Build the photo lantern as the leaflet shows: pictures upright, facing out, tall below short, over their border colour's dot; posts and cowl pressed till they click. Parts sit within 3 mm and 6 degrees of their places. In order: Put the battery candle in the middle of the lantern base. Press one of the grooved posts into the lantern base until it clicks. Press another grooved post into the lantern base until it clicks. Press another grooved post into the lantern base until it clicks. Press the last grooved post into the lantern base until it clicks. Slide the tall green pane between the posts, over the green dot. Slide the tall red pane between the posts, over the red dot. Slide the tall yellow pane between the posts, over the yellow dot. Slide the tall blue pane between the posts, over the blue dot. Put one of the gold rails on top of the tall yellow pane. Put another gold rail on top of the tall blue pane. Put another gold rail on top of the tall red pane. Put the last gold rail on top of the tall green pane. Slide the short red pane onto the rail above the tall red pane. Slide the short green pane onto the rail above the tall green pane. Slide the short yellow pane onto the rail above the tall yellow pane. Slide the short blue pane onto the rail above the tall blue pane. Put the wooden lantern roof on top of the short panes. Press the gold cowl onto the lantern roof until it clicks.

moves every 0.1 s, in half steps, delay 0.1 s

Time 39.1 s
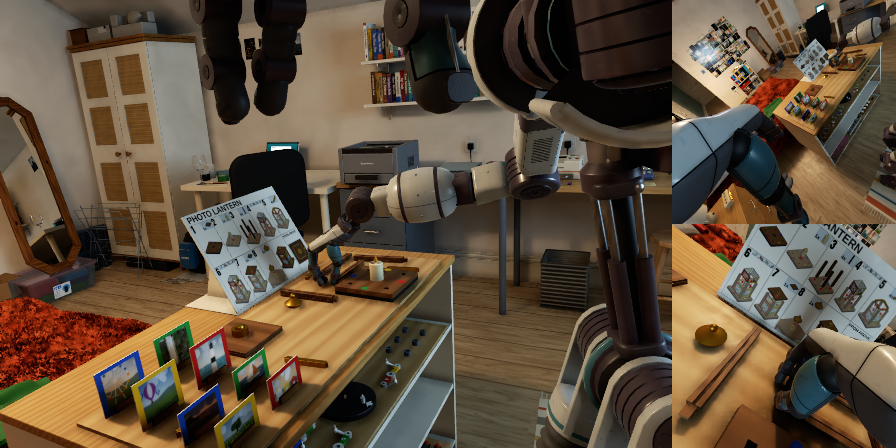C515 R484635606499600500411499546012t521541653i533574654m509575654e615560562 L499499315500600500559501419119t522514652i530370654m506370654e613474256

hold
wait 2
R498496498t500496500i500504500m500504500
R499492496t500493500i500507500m500507500
R498480498498502498500t500491500i500509500m500509500
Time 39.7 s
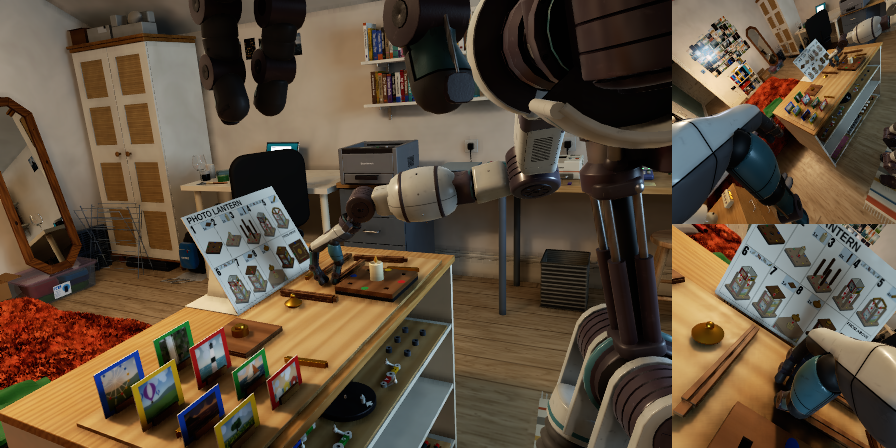C515 R484635607499600500411499546014t521541653i533575654m509576654e616559562 L499499315500600500559500419119t522514652i530370654m506370654e613474256

R500466502
R500454518
R505450535
R508450562
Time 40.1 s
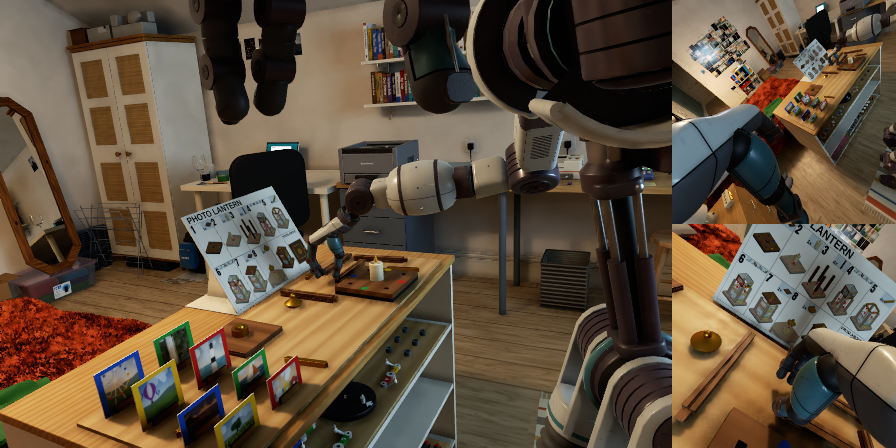C515 R484629608500600499412500547031t521532653i534584654m509584654e616556564 L499499315500600500558500419119t522514652i530370654m506370654e613474256

R509454580
R511462594
R511470598
R513484601500502500500
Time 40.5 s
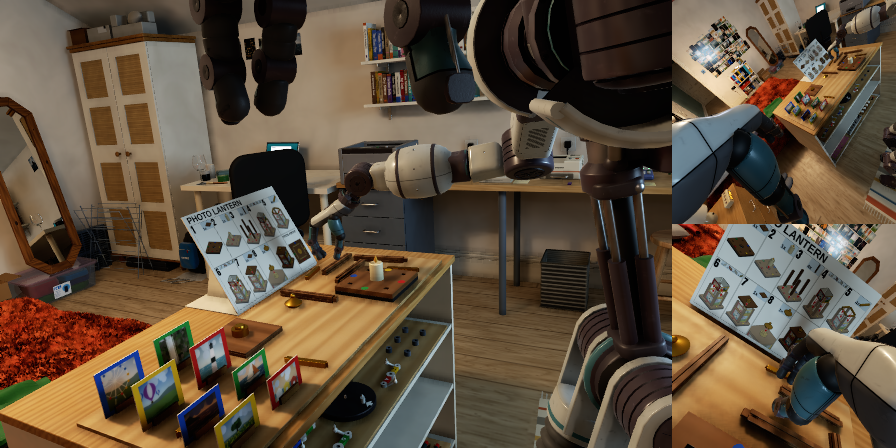C515 R486619623500600499412500547032t521532653i534584654m509584654e614548570 L499499315500600500558501419119t522514652i530370654m506370654e613474256

R511496594
R510512576
R507524555
R504530531
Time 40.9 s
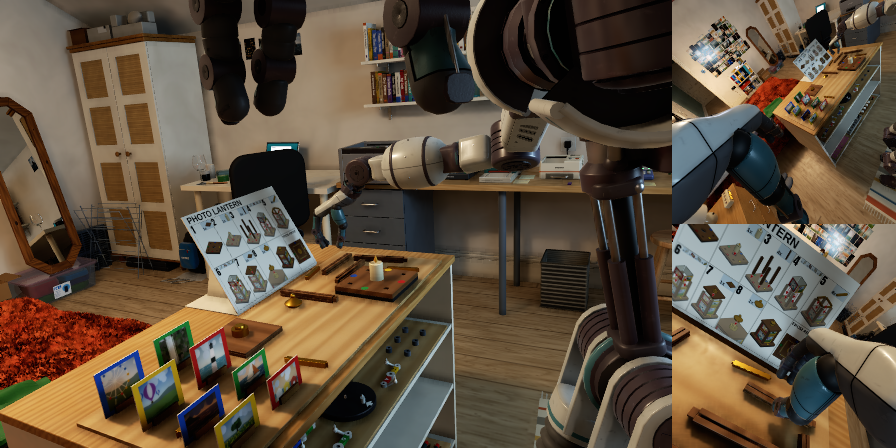C515 R488618641500600498412501548032t521532653i534584654m509584654e608545574 L499499315500600500559501419119t522514652i530370654m506370654e613474256

R500526512
hold
R500504498
hold
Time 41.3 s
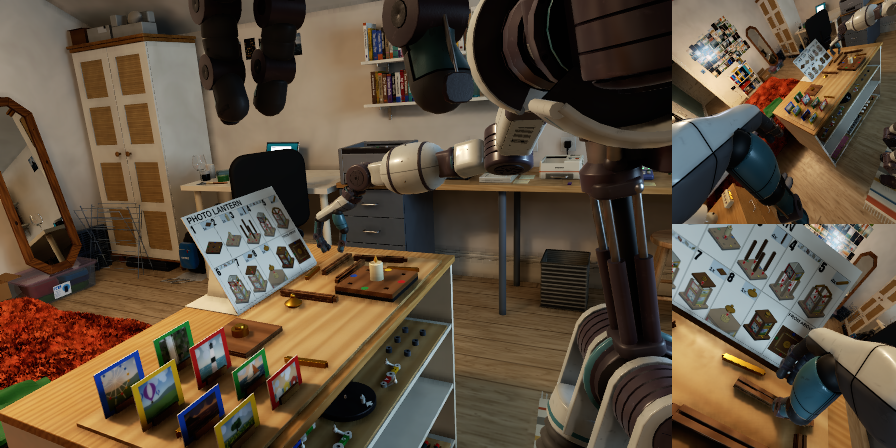C515 R488623645500600499412500548032t521532653i534584654m509584654e605547573 L499499315500600500559500419119t522514652i530370654m506370654e613474256

hold
hold
R500508500
R500516500
